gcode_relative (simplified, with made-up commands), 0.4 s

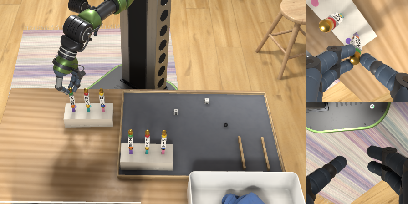R 73 -199 641, 0 0 -100, 100 0 0, 27, tips 0 -23 145, 12 22 147, -12 22 147. L 640 280 988, -1 0 -100, 100 -5 -1, 7, tips 0 12 146, 12 -11 147, -12 -12 147. Base. Camera 1330 1181 2102, -54 -42 -73, -63 78 2

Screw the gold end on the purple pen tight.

T1 G91 G1 X0.0 Y0.0 Z0.0 A0.0 B0.0 C0.0 S27.2
T2 G91 G1 X-0.8 Y-3.0 Z-0.8 A-0.8 B-0.2 C-40.9 S0.0
T2 M100 (thumb) 0.0 -6.6 -4.2
T2 M100 (index) 0.0 4.2 -3.2
T2 M100 (middle) 0.0 5.7 -3.2
